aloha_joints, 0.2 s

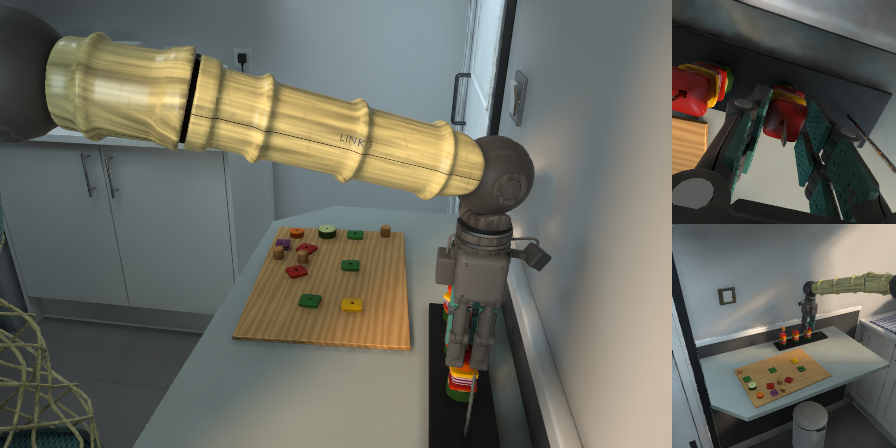R joints 113 41 39 54 -53 -74 22, 923 -574 95, 0 1 -100, -37 -93 -1, 33. Torso joints 685. Camera 637 -1072 525, 20 88 -43, 98 -22 1
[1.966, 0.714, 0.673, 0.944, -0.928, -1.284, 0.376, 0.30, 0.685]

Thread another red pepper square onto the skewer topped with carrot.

[1.965, 0.713, 0.674, 0.941, -0.928, -1.285, 0.374, 0.28, 0.685]
